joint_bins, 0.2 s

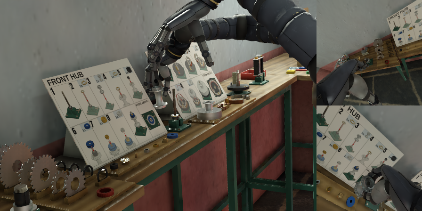R joints 95 44 -90 103 -122 87 -97, 600 -210 1013, 1 0 -100, 92 -39 0, 25, tips 15 24 124, 24 69 125, 6 59 124, -10 42 59, -22 40 54. L joints 99 73 -58 113 85 -98 37, 465 353 1190, 0 0 -100, -100 0 0, 96, tips 15 12 123, 21 -106 124, 4 -106 125, -13 -107 122, -28 -104 102. Torso joints 670. Base. Camera 362 1483 1353, 14 -97 -22, -99 -13 -7

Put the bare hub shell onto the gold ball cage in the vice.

133 152 132 137 134 125 112 27 128 128 128 128 128 128 128 128 128 128 128 128 128 128 128 128 128 128 128 128 128 128 255 128 128 128 128 128 128 128 128 128 128 128 128 128 128 128 128 128 128 128
